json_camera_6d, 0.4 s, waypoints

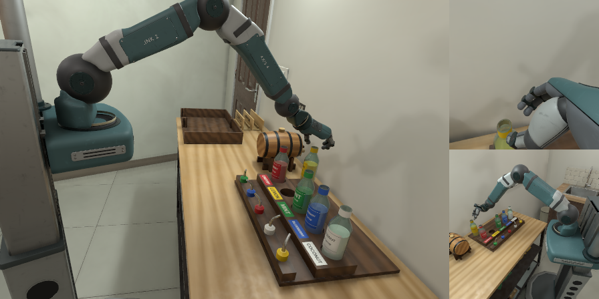R 339 -24 962, 16 50 85, 93 22 -31, 41, tips 15 19 124, 24 74 125, 6 74 126. Base. Camera 540, 8 -92 -39
{"arm": {"position": [0.339, -0.024, 0.962], "rotation": [0.342, -0.838, 0.424, 0.925, 0.222, -0.309], "gripper": 0.041, "thumb": [0.015, 0.019, 0.124], "index": [0.024, 0.074, 0.125], "middle": [0.006, 0.074, 0.126]}, "base": [0.000, 0.000, 0.000]}

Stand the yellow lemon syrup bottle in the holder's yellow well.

{"arm": {"position": [0.341, -0.014, 0.978], "rotation": [0.332, -0.841, 0.428, 0.930, 0.217, -0.296], "gripper": 0.041, "thumb": [0.015, 0.019, 0.124], "index": [0.024, 0.074, 0.125], "middle": [0.006, 0.074, 0.126]}, "base": [0.000, 0.000, -0.001]}
